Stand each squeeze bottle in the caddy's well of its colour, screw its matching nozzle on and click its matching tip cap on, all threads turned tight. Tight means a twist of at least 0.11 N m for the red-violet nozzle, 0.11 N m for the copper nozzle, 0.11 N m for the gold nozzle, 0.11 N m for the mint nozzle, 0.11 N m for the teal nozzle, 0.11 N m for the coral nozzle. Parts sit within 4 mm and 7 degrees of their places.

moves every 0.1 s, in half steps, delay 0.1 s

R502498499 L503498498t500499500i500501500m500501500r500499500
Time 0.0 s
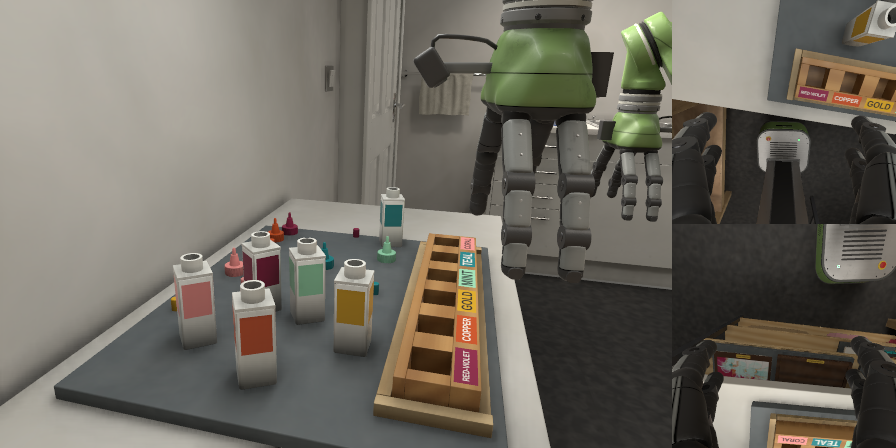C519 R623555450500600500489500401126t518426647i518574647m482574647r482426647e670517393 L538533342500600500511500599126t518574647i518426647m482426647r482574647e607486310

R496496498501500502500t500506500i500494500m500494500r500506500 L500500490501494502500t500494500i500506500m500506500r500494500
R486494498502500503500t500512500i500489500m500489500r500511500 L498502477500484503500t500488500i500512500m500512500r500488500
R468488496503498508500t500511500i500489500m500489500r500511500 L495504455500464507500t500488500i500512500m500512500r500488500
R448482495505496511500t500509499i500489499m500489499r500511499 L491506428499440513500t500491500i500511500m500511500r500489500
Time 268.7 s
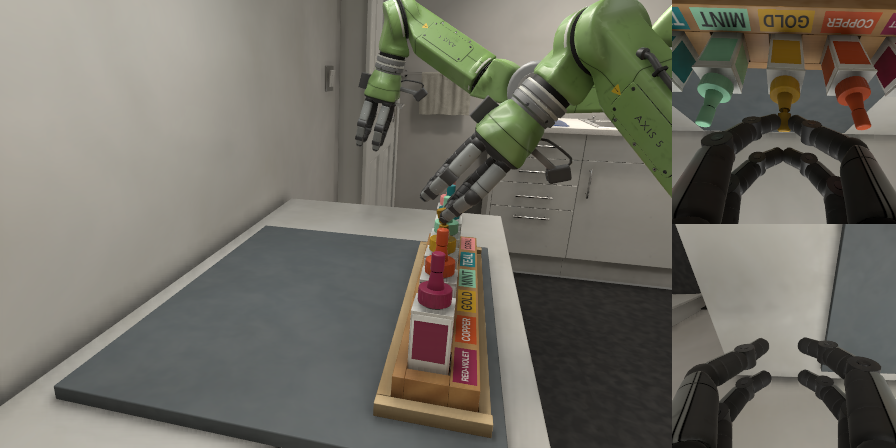C519 R520540515480597514473509404027t519478647i518522646m482522646r482479646e590510465 L535544400440578516474500403000t518507645i518493645m482493644r482506644e608541338

Lt500499501i500502500m500500501r500500501
hold
L503498497
L503498497500498500500t500503500i500498500m500497500r500503500
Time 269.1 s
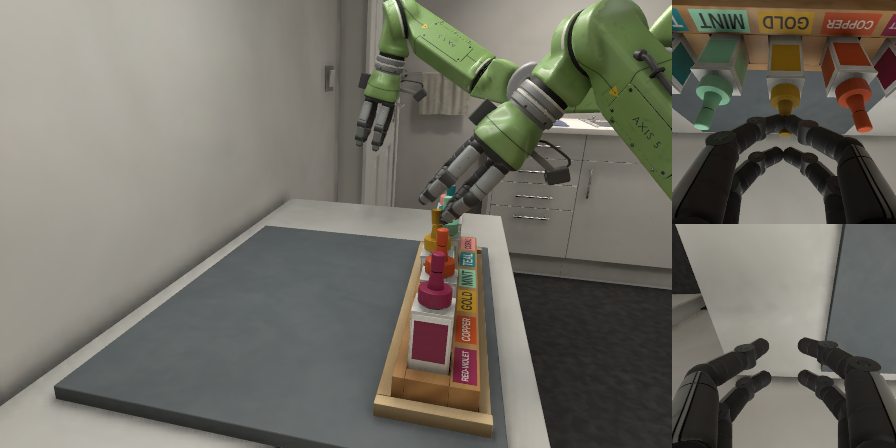C519 R520540515480597514473509404027t519478647i518522646m482522646r482479646e590510465 L535544400440578516474500403000t518507646i518493645m482492645r482507645e608540339

Lt500509500i500491501m500491501r500509501
L501498499501496501500t500513500i500486501m500488501r500513501
Lt500511501m500489502r500512502
L501500499500496500500
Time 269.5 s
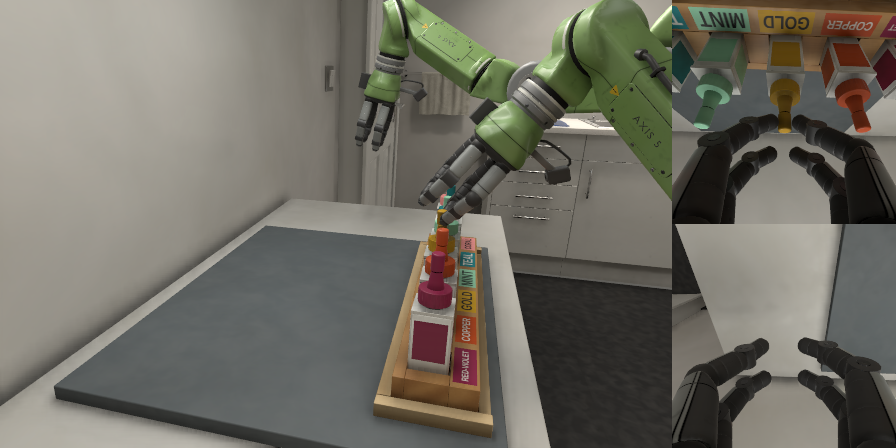C519 R520540515480597514473509404027t519478647i518522646m482522646r482479646e590510465 L535544400439578515476500403017t518517646i518484646m482484646r482516646e608540339

hold
L503500497500498500500m500499500r500501500
L502498496
hold
hold
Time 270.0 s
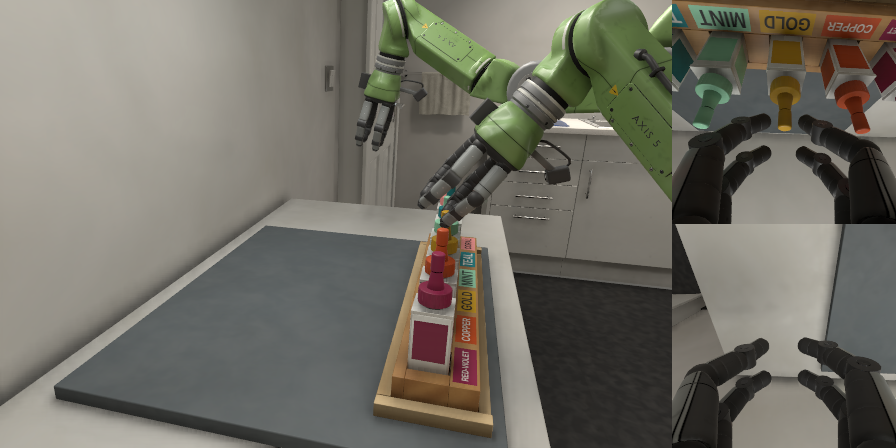C519 R520540515480597514473509404027t519478647i518522646m482522646r482479646e590510465 L535544400439578514478500402026t518521647i518479646m482479647r482521647e608540339

L501500499t500502500i500497500m500497500r500503500
L501498499500502500500t500508500i500492500m500492500r500508500
L504484499t500513500i500487500m500486500r500514500
L507470499499504499500t500514500i500485500m500485500r500515500
L512460516490514495500t500510500
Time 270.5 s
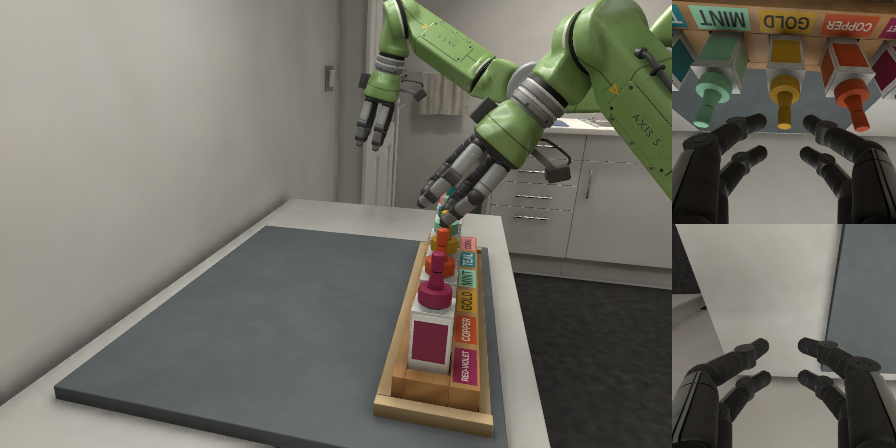C519 R520540515480597514473509404027t519478647i518522646m482522646r482479646e590510465 L535543400439578514477500403039t518528647i518473647m482473647r482527647e608540339

L518460540478528491500
L526470577464548485500
L532484607454566477500
L535498623451578474500
